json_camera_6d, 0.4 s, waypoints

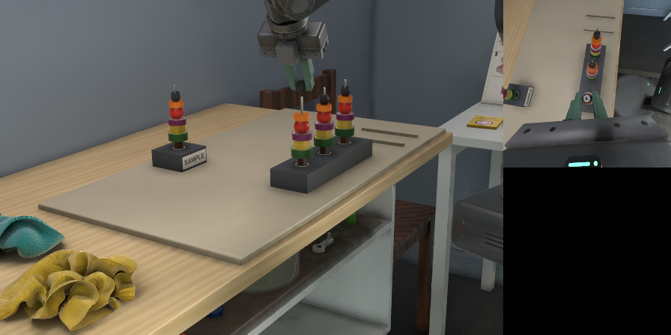R 91 -155 1295, 21 68 71, 93 9 -36, 18. Base. Camera 461, -3 -95 -31
{"arm": {"position": [0.091, -0.155, 1.295], "rotation": [0.307, -0.732, 0.608, 0.928, 0.089, -0.361], "gripper": 0.018}, "base": [0.000, 0.000, 0.000]}

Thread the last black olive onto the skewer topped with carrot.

{"arm": {"position": [0.091, -0.138, 1.300], "rotation": [0.307, -0.732, 0.608, 0.928, 0.089, -0.362], "gripper": 0.017}, "base": [0.000, 0.000, 0.000]}
